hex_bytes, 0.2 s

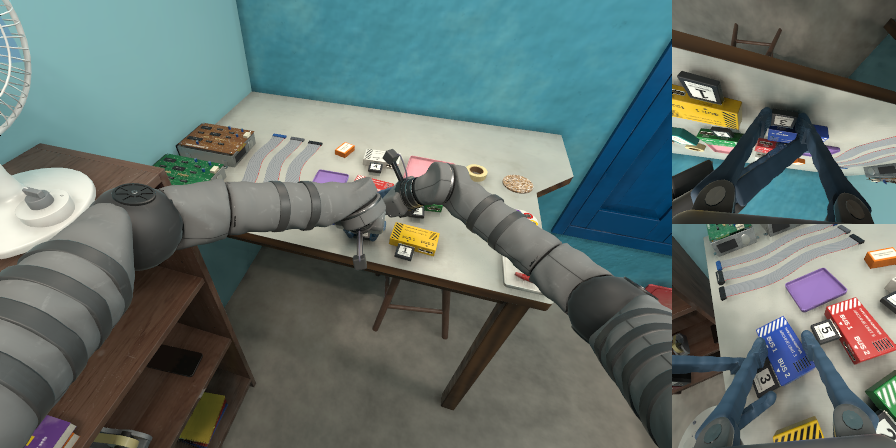R 56 585 643, -64 64 42, 55 1 83, 55. L 64 603 578, 11 84 53, -98 0 20, 39. Camera 1429, 0 71 71, 100 0 0

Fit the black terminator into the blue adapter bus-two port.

8027F77FE7FC7F08149578008028008008007FFC46
